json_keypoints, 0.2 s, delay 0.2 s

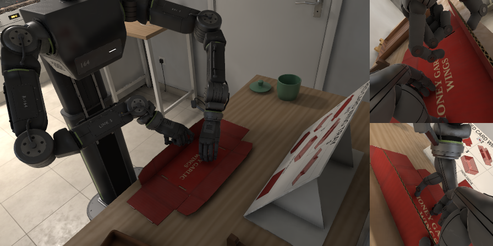R 449 1 51, 13 7 -99, 87 48 15, 27, tips 13 12 90, 13 67 91, 5 36 62, -8 34 55, -18 33 50. L 521 48 15, 1 0 -100, -34 94 -1, 45, tips 12 -11 104, 18 -68 106, 3 -68 105, -10 -68 102, -23 -69 92. Base. Camera 956 -490 682, -55 57 -61, 77 63 -10
{"right": {"points": [433.9, -7.3, 170.0, 428.7, -10.3, 47.9, 469.7, 12.3, 54.7], "thumb": [13.3, 12.0, 90.2], "index": [13.5, 67.5, 91.5], "middle": [5.2, 36.4, 62.3], "ring": [-8.3, 34.0, 55.3], "little": [-18.1, 33.0, 50.3]}, "left": {"points": [520.1, 48.7, 134.9, 510.0, 78.7, 14.7, 532.1, 17.7, 15.1], "thumb": [12.3, -10.7, 104.5], "index": [18.2, -68.3, 105.6], "middle": [2.9, -68.2, 105.4], "ring": [-10.4, -68.0, 102.2], "little": [-23.2, -69.2, 92.1]}, "base": [0.0, 0.0, 0.000]}

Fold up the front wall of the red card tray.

{"right": {"points": [449.7, -24.7, 168.1, 444.6, -27.4, 46.0, 486.2, -7.3, 52.7], "thumb": [9.7, 12.6, 89.4], "index": [13.5, 67.6, 91.5], "middle": [5.2, 36.4, 62.4], "little": [-18.0, 33.0, 50.4]}, "left": {"points": [519.3, 48.7, 119.6, 510.6, 72.7, -0.3, 527.4, 25.8, -0.5], "thumb": [12.0, -14.8, 104.6], "index": [18.1, -68.3, 106.5], "middle": [3.1, -68.6, 107.0], "ring": [-10.4, -68.1, 102.3], "little": [-23.1, -69.3, 92.1]}, "base": [0.2, 0.0, 0.000]}
